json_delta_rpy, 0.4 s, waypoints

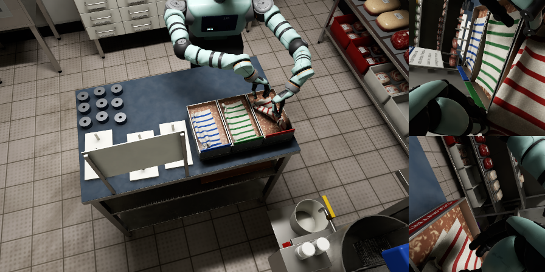R 610 141 975, 41 3 -91, -17 98 -5, 29, tips 13 18 105, 18 60 105, 4 60 105. L 734 197 1002, 49 8 -87, -17 99 -1, 0, tips 11 -36 105, 20 -42 106, 4 -42 106. Base. Camera 1436 -189 2075, -50 4 -87, 8 100 0

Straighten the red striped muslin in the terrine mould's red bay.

{"right": {"position": {"x": 30.1, "y": -8.6, "z": -29.4}, "rotation": {"roll": -0.9, "pitch": -2.1, "yaw": 12.4}, "grip": 0.34, "thumb": {"thumb_x": 0.0, "thumb_y": 1.0, "thumb_z": 0.0}, "index": {"index_x": -0.1, "index_y": -0.6, "index_z": -0.2}, "middle": {"middle_x": 0.0, "middle_y": -1.0, "middle_z": 0.0}}, "left": {"position": {"x": 0.6, "y": 0.6, "z": 0.8}, "thumb": {"thumb_x": 4.1, "thumb_y": -22.6, "thumb_z": -9.5}, "index": {"index_x": -4.1, "index_y": 13.4, "index_z": -6.1}, "middle": {"middle_x": -0.2, "middle_y": 7.8, "middle_z": -4.1}}, "base": {"forward": 0.0, "left": -0.1, "turn_left": 0.0}}
